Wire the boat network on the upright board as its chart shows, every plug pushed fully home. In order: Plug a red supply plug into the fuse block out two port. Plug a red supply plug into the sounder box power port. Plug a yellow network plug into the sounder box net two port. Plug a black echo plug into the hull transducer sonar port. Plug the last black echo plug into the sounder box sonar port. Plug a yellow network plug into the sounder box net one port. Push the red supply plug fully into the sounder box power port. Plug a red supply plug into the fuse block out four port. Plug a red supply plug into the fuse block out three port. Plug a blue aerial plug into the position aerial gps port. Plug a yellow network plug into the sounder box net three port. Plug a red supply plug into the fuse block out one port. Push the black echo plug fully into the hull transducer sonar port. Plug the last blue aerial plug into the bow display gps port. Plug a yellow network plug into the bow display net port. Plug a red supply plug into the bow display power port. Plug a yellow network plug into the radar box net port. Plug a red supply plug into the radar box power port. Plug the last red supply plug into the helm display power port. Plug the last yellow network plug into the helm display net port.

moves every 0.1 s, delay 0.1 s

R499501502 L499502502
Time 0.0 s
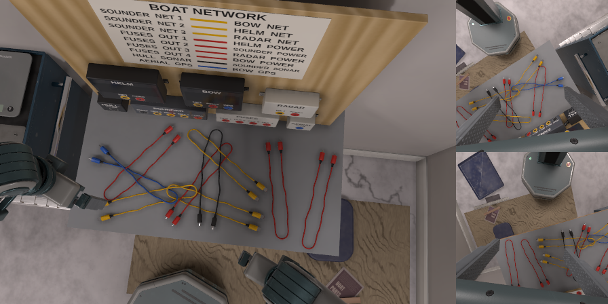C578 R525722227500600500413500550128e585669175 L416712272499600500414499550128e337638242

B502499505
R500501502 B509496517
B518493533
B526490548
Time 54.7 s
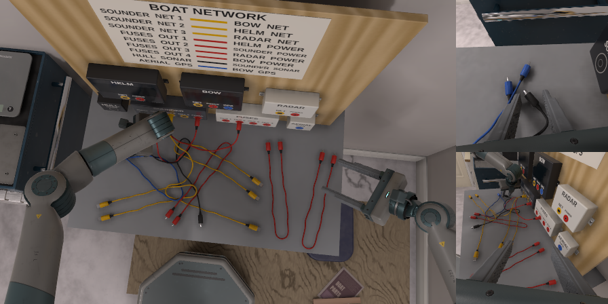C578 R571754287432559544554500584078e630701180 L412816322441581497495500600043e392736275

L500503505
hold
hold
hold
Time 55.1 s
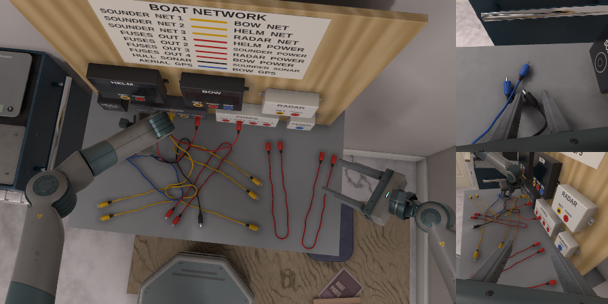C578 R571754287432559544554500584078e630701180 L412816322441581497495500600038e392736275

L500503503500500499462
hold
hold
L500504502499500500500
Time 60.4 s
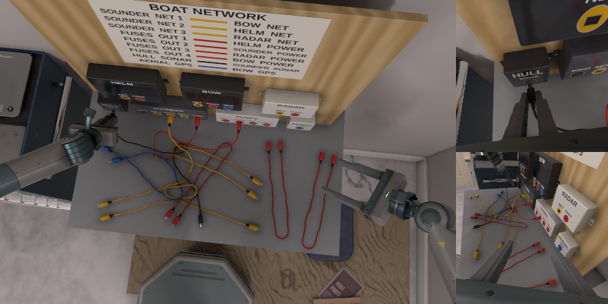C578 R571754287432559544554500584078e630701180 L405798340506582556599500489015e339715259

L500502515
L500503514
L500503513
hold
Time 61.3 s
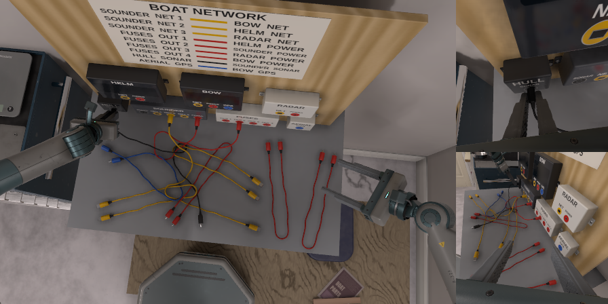C578 R571754287432559544554500584078e630701180 L406798344506583555599500489015e341715261

L499503500
L499503499
hold
hold
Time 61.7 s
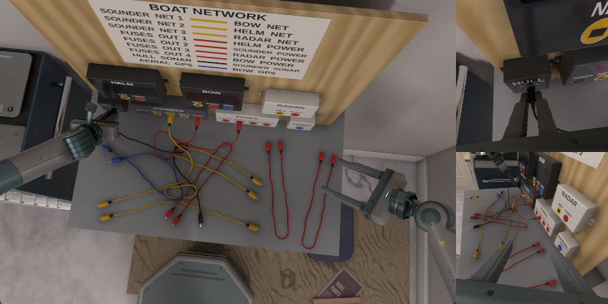C578 R571754287432559544554500584078e630701180 L406798344506582556599500489015e341715261

hold
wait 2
L499502503
L500502505
L500503507
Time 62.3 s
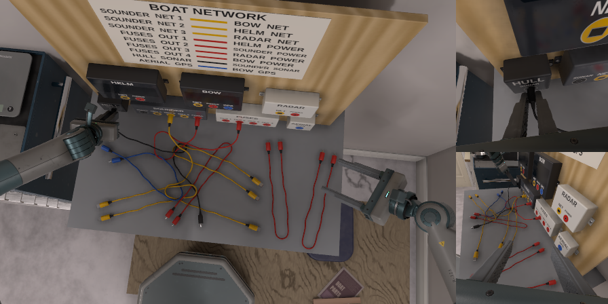C578 R571754287432559544554500584078e630701180 L406798344506582557599500489015e340716260

L500503509
hold
hold
hold
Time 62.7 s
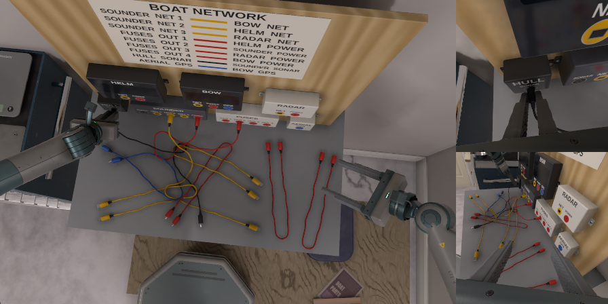C578 R571754287432559544554500584078e630701180 L406798344506583556599500489015e341716261

L499503506
L499503503
L499503501
L499503500
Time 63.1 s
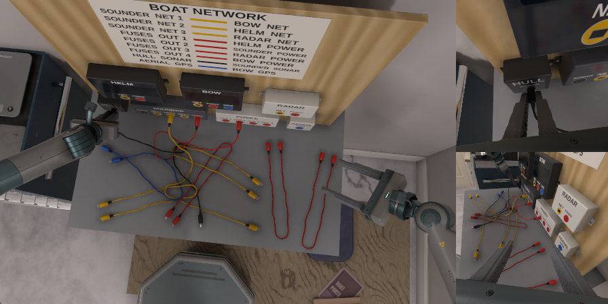C578 R571754287432559544554500584078e630701180 L406798344506583556599500489015e341716261

L499503500
L499503500
hold
hold
L499503500499500500514
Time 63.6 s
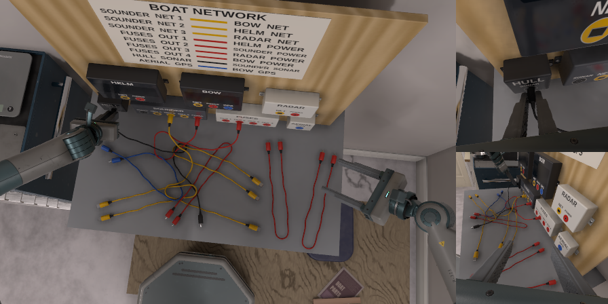C578 R571754287432559544554500584078e630701180 L406798344506582557599500489015e340716260

hold
L499502501
hold
R496504500499498499500 L499499500e487490492
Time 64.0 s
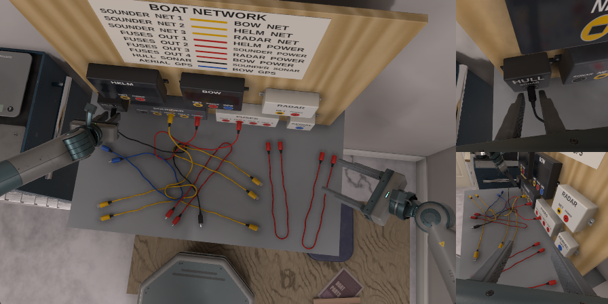C578 R571754287432559544554500584078e630701180 L406798343506582556599500489029e340716260

R489507497498494496500 L499494497e485487491
R475514490496487492500 L497484490500502500503
R460521483494478487500e498494515 L494473481500504500500
R448528477493470482500 L488462476499510500509
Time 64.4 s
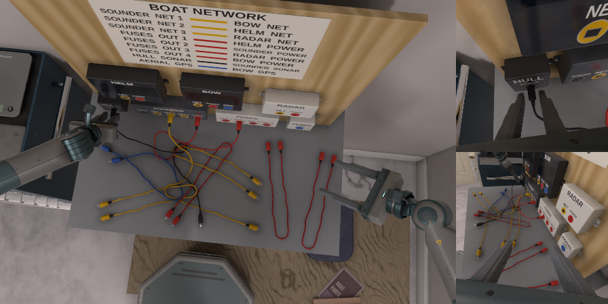C578 R568755286432562539550500587078e630702182 L406796341507582556599500488030e339714260

R441532475493465480500 L482455472498519500500
R440534476495463480500 L477455474498527500510
R443533480497463482500 L475458478499532500500e450459449
R446531484499464485500 L475461483501534499510e455462449
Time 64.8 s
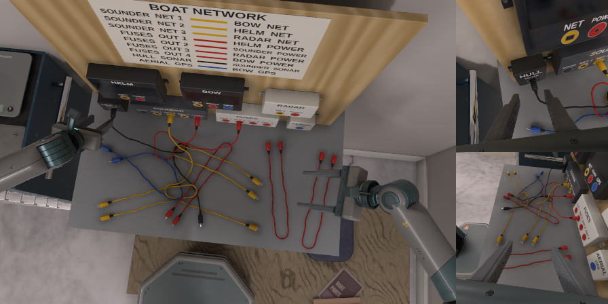C578 R551765278437577511517499599078e626702198 L401782333515583554596500472049e328705251

R450529487500465488500 L478465489503534497500e461468452
R452528490501467491500 L481469492504532495500
R453526492502468494500 L483471494506530493508
R452527493501468496500 L485473494507529491500
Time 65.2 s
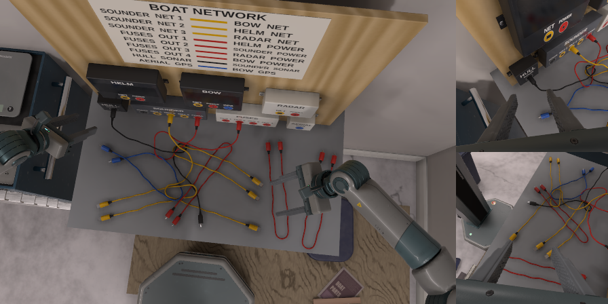C578 R534774272449585488477500597078e617704217 L394770328535581546580500439059e318696240

R451527493501467497500e467507545 L487473493509528489507e476510458
R447529493500465499500e459510549 L489473491510528487500e478515460
R442531493499461501500e449512553 L490473489511528484500
R438533492497458503500e439518554 L491475490510524484500
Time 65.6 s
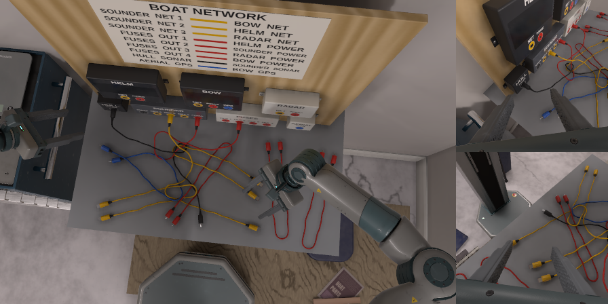C578 R518782269460587473444500583078e604709234 L389761325557573538557499418074e312698231

R436533491495456504500e429523553 L494481493507518487500
R439533490492457505500e423525548 L497488496504511492500
R442533490489457505500 L500495499502506496503
R449531490487459504500
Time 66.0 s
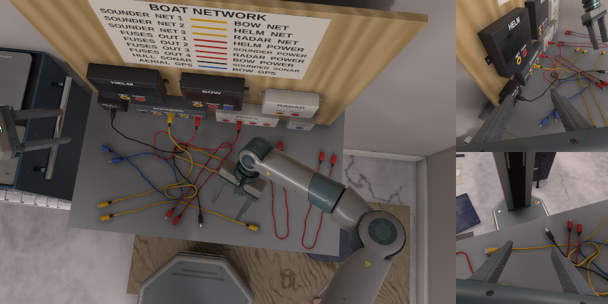C578 R497792266474584452412500548078e580717253 L387754321574560530538500407074e310702228

R454529492486461504500
R464524494487468502500 L501501502
R475518497490476501500
R486512499494485500500
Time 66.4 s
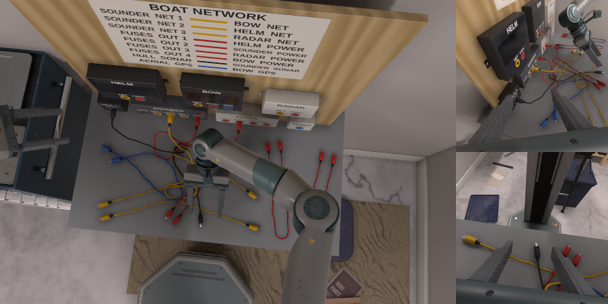C578 R482801263496574433400500506078e549727263 L387754321576559528535500406077e310702228

R494507501
hold
hold
hold
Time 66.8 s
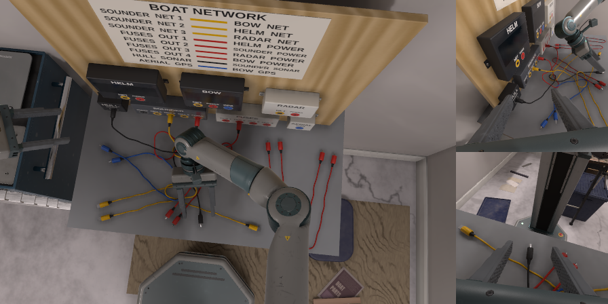C578 R478803262505570429400500493078e538730265 L387754321576559529535500406077e311702228

hold
hold
hold
L501501501
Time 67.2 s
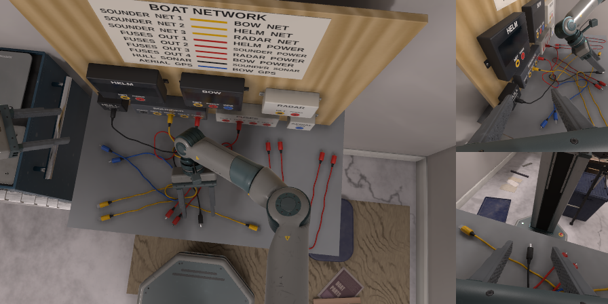C578 R478803262505571429400500493078e538730265 L387754321576559529535500406077e311702228

L502501501
hold
L501501502
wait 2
R501507500500500500460 L501501502
R501512498500500500460
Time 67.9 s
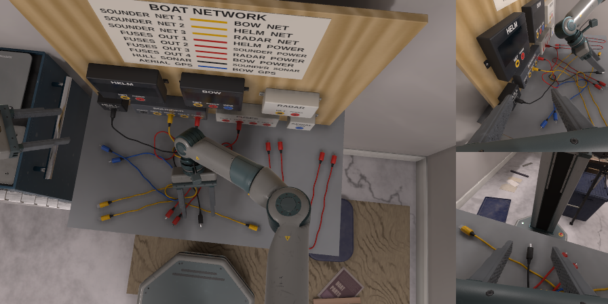C578 R478803262505571429400500493078e538730265 L387753321576559529535500406077e311702228

R502521496500500500462
R502527495
R502531496
R501530498500499500500
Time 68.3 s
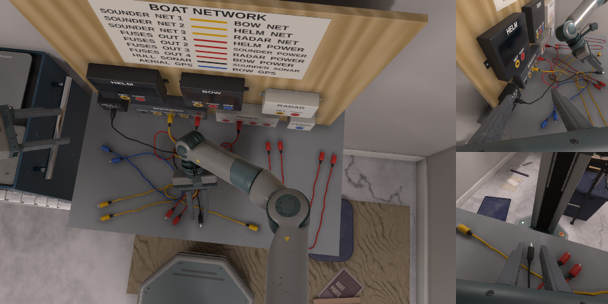C578 R479808261505571430400500493032e538732264 L387753321576559529535500406077e311702228

R501524500
R500516501
R500510502
R500506502500500500468
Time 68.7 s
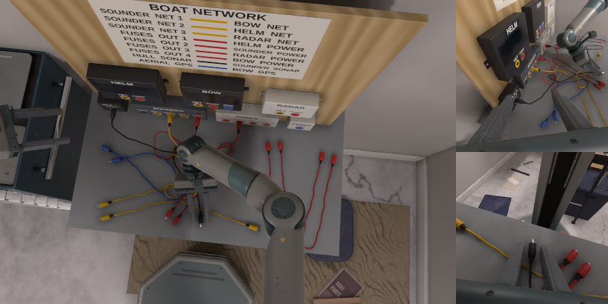C578 R479815259506571429400500492032e536737262 L387753321576559529535500406077e311702228

R501504503
hold
hold
R501503502
R501497503
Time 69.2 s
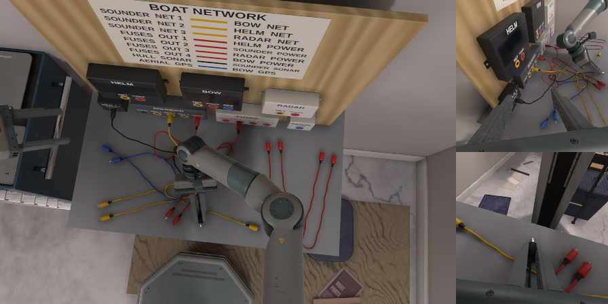C578 R479816259505570429400500492015e536737262 L387753321576559529535500406077e311702228

R499489503501502500500
R490477507503508500500
R479470512506515500500
R466471520510525500500e527472506
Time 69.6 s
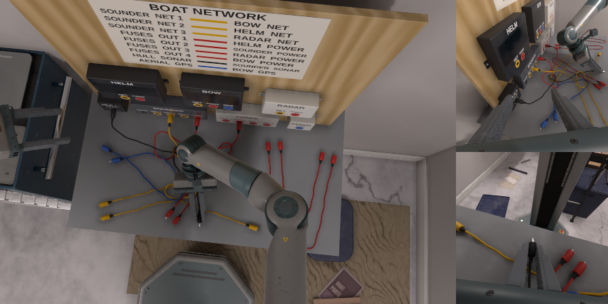C578 R477811260503572431400501497015e538735263 L387753321576559528535500406077e311702228

R456476527513533499500
R451484533515539497500
R452489536514542496500
R455494538513544495500
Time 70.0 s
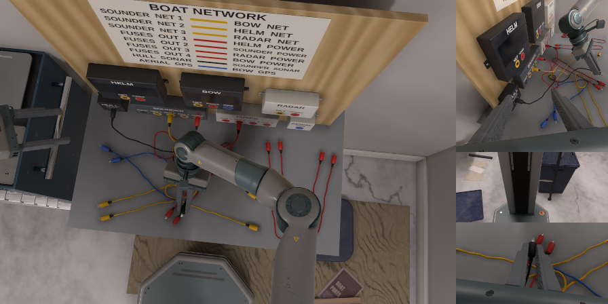C578 R464804268483581445405501531015e543728264 L387753321576559529535500406077e311702228

R458495539511545495500
R462496540509545494500
R465497540508545494500
R468497539506545494500
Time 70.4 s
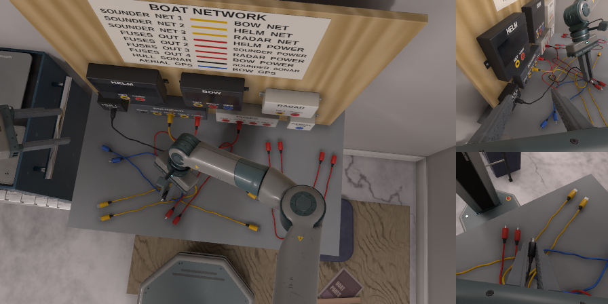C578 R450801279467589467431501572015e545724265 L387753321576559529535500406077e311702228

R470497538504546495500
R473496536502546496500
R474496536502546497500e487474508
R476496536501546498500
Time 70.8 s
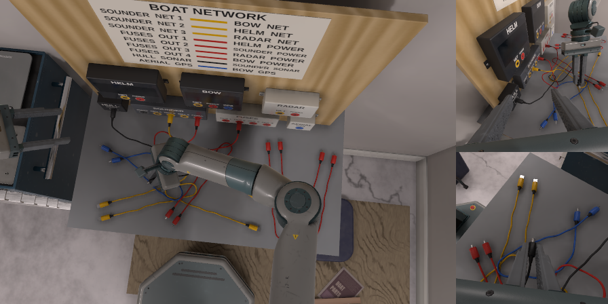C578 R441800291462592490475501597015e542719267 L387753321576559529535500406077e311702228

R477496535501546500500
R479496536501546501500
R480496536501546503500
R482495537502546504500
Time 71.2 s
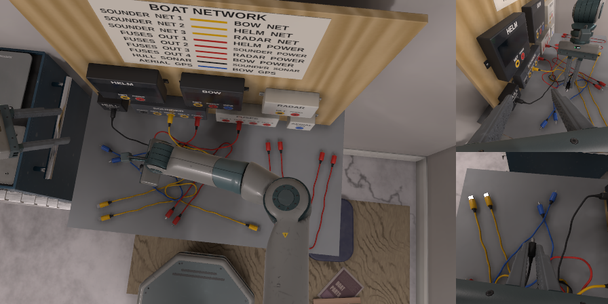C578 R433798301463592510525500597015e536715269 L387753321576559529535500406077e311702228

R484495537503546506500
R487495537505546506500
R489495537507545507500
R493495538509545507500
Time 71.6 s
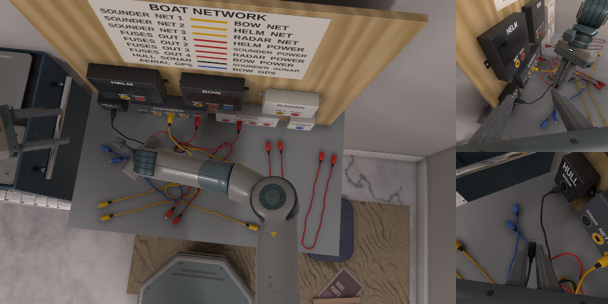C578 R428796312468590530569500573015e529715270 L387753321576559529535500406077e311702228

R496494538511545507500
R501494537513545506500e466507497
R505495534514544504500
R509497533515540503500
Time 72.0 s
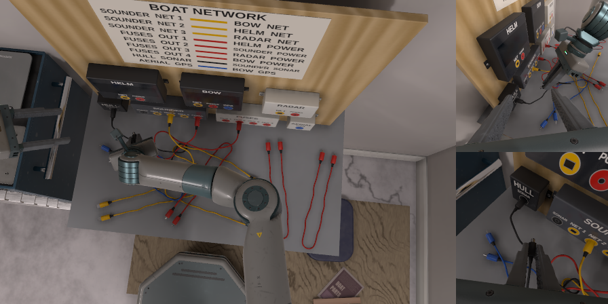C578 R427794325485582556597500526015e516719269 L387753321576559529535500406077e311702228

R511501530514536501500
R511508529511527500500
R509514526507517500500
R506517520504509499500
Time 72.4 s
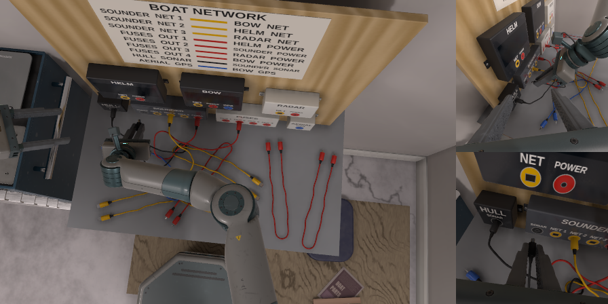C578 R429794333503574567600500495015e507723266 L387753321576559529535500406077e311702228

R504514515
R502510508
hold
hold
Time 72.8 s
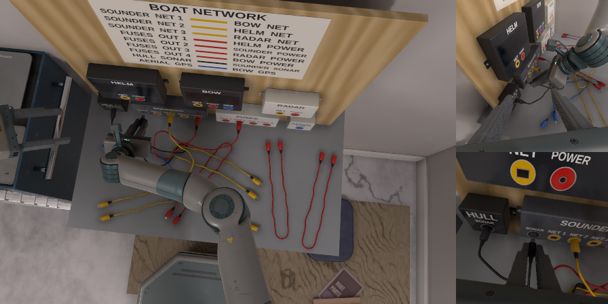C578 R431798337508573568599500489015e501726264 L387753321576559529535500406077e311702228

hold
R500501505500500501500
R500500508501500501500
R501500511
R501500513501500500500
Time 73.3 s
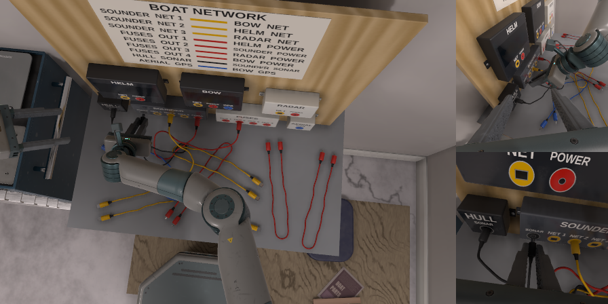C578 R431798339507572569599500489015e502727264 L387753321576559529535500406077e311702228

R501501515501500500500
R501502516
R502502515
R502502514
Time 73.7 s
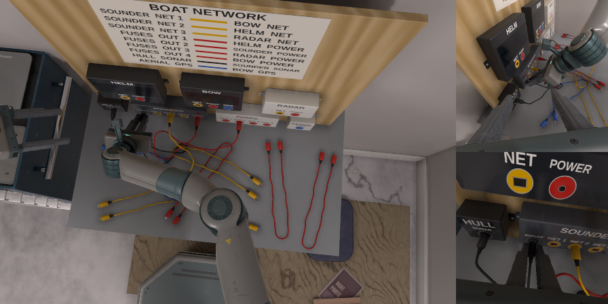C578 R431797341507572569599500489015e500726264 L387753321576559529535500406077e311702228

hold
hold
hold
R501502509
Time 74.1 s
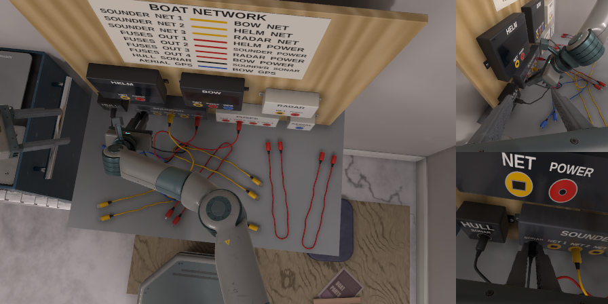C578 R431797342507572569599500489015e500726264 L387753321576559529535500406077e311702228

hold
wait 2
R501502505
R501502501501499500500
hold
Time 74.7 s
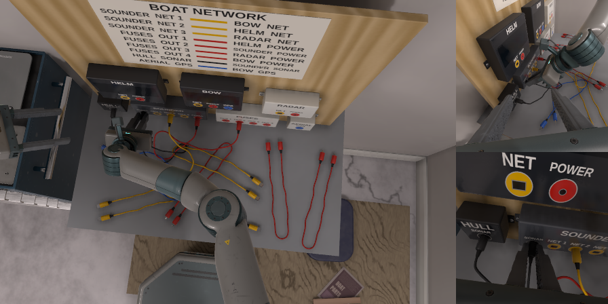C578 R431797342507572569599500489015e499727264 L387753321576559529535500406077e311702228

hold
R500502501
hold
hold
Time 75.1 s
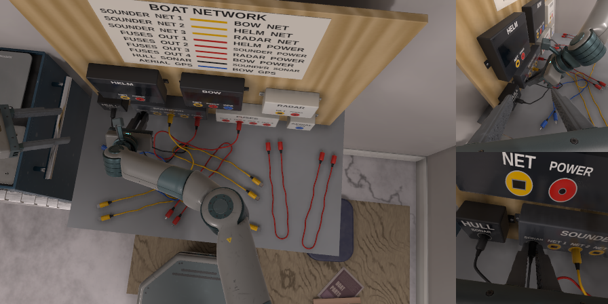C578 R431797342506572570600501490015e501726264 L387753321576559529535500406077e311702228

hold
R500502501499500500514
hold
hold
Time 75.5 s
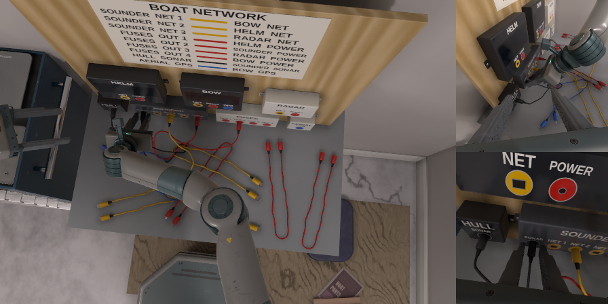C578 R431797342506572569600501490029e501727264 L387753321576559529535500406077e311702228

hold
R500499500
R499494495
R501487486499502500500
R505480476498504500500
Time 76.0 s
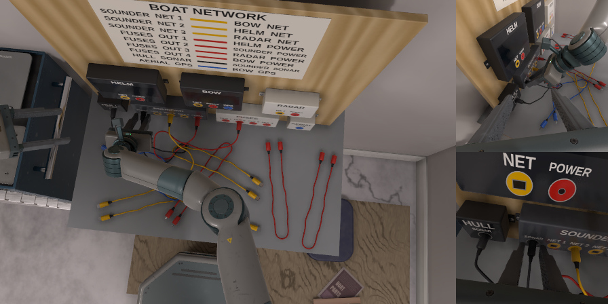C578 R431796341506572569600500490029e502725265 L387753321576559529535500406077e311702228

R518480468495510501506
R535486464491518502500e524484509
R553495466488527503505
R566503470486534504500
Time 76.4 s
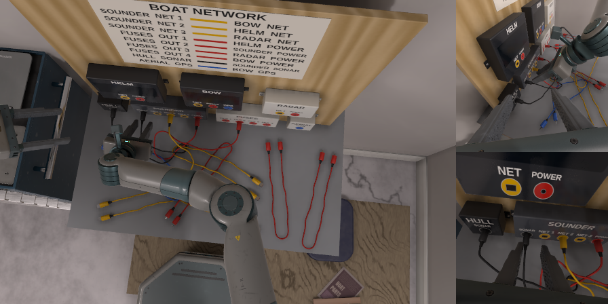C578 R435790332511575566598501482035e507723267 L387753321576559528535500406077e311702228

R573507473486539505506
R575509474487541505500
R575509474490543505506e537501501
R575509474493544504500e538495502
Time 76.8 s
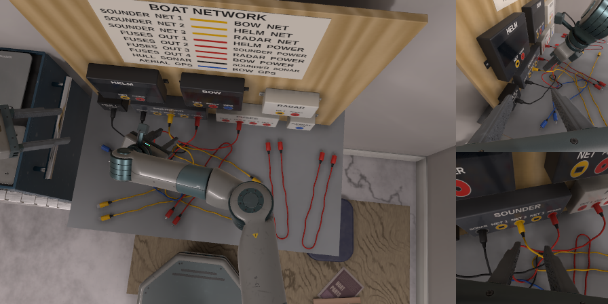C578 R457791323529584546584501446046e517724268 L387753321576559528535500406077e311702228

R574508474496545502506e538486503
R574508474499545500500e536476505
R574507473500545497506e535475504
R574508472501545494500e533473503
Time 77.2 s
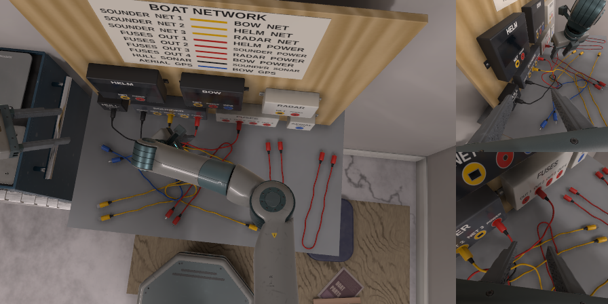C578 R480792314542587525549501413058e529722268 L387753321576559529535500406077e311702228

R573512470500544490506e526475502
R572517468500543487500e518475503
R566521468499541485505e513483501
R558523469498537485500e509494500
